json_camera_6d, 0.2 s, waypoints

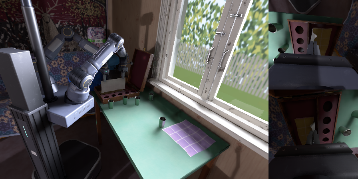R -113 -117 1334, -6 89 44, 49 41 -76, 2. L -276 -84 1247, -7 89 44, -49 -42 77, 2. Base. Camera 669, 6 -89 -45
{"right": {"position": [-0.113, -0.117, 1.334], "rotation": [0.867, -0.170, 0.468, 0.494, 0.415, -0.764], "gripper": 0.002}, "left": {"position": [-0.276, -0.084, 1.247], "rotation": [-0.869, 0.166, -0.466, -0.490, -0.417, 0.766], "gripper": 0.002}, "base": [0.000, 0.000, 0.000]}

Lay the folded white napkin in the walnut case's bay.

{"right": {"position": [-0.113, -0.108, 1.339], "rotation": [0.869, -0.169, 0.465, 0.490, 0.416, -0.766], "gripper": 0.000}, "left": {"position": [-0.276, -0.075, 1.252], "rotation": [-0.871, 0.169, -0.461, -0.487, -0.414, 0.769], "gripper": 0.000}, "base": [0.000, 0.000, 0.001]}
